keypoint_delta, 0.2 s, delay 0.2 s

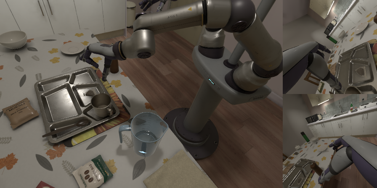R 63 304 857, -62 61 -48, -60 3 80, 106, tips 16 -12 136, 28 115 137, 5 116 138, -18 116 134. L -170 424 519, -49 86 -9, 80 41 -45, 71, tips 17 12 136, 28 -114 137, 6 -37 99, -11 -31 88. Camera 1379, 5 74 68, 100 -7 0

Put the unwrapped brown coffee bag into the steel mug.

R500500500500500500500500500 L484556565495477444516517492t500500500i500500500m500500500r500499500
